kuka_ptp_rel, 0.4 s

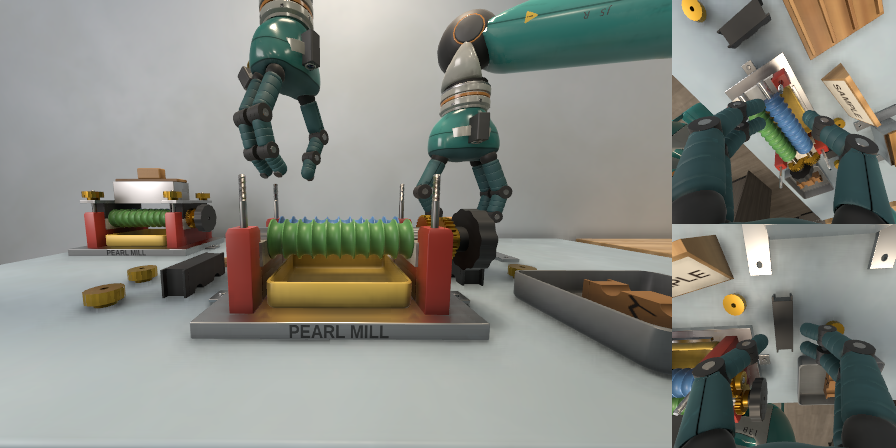R joints 112 66 -66 102 -80 98 -27, 506 -168 77, -1 0 -100, 1 -100 0, 35, tips 0 -26 145, 12 26 147, -12 26 147. L joints 139 56 -86 101 -64 89 40, 464 59 149, 1 -1 -100, 83 -56 2, 41, tips 0 30 145, 12 -29 146, -12 -28 146. Torso joints 379. Base. Head 1 6. Camera 187 1 106, 99 1 -10, 1 -100 0

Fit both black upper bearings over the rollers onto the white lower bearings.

R: PTP_REL {A1 -0.09, A2 -0.08, A3 -0.06, A4 -0.06, A5 -0.06, A6 -0.06, A7 -0.02}
R: GRIP(35.7)
L: PTP_REL {A1 -3.46, A2 10.38, A3 3.10, A4 4.34, A5 -0.85, A6 3.49, A7 -34.92}
L: GRIP(33.8)
L: SET_thumb({thumb_x 0.0, thumb_y -2.2, thumb_z 0.5})
L: SET_index({index_x 0.0, index_y 3.5, index_z 0.0})
L: SET_middle({middle_x 0.0, middle_y 1.9, middle_z -0.1})
